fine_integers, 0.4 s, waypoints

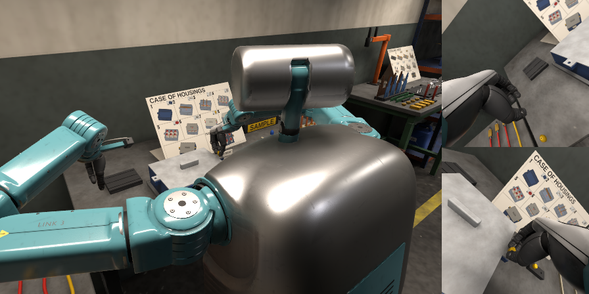R 518 -127 970, 0 0 -100, 100 -1 0, 7, tips 15 35 124, 21 57 125, 4 57 125. L 471 300 1032, 1 0 -100, -100 0 -1, 26, tips 15 -26 124, 21 -67 125, 4 -67 125. Base. Camera -226 375 1463, 73 -50 -47, -57 -82 0
51844,-12695,96977,22319,22097,29,672,1489,3541,12398,2148,5688,12515,387,5737,12462,47123,30014,103194,-22119,22220,-78,2587,1469,-2604,12396,2079,-6685,12506,357,-6697,12480,0,0,0

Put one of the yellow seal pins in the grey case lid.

51820,-12718,96787,22331,22122,-43,545,1494,3436,12399,2145,5794,12516,382,5840,12464,46249,32167,103827,-22927,21451,-50,2589,1471,-2615,12396,2074,-6660,12514,360,-6704,12477,10,1,-1
